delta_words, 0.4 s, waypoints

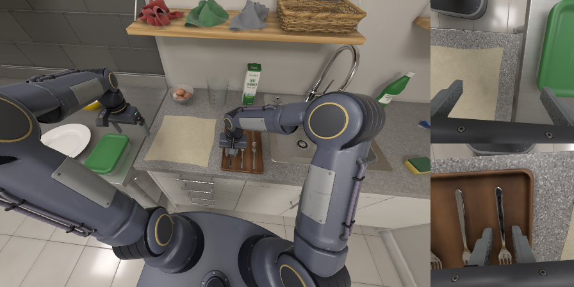R 73 614 393, 0 100 0, -100 0 8, 27. L -330 480 408, 0 100 0, -99 0 13, 110. Base. Head 11 54. Camera 636, 0 81 59, 100 0 0

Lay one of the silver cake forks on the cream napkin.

R down 3 tipaway 0 L near 1
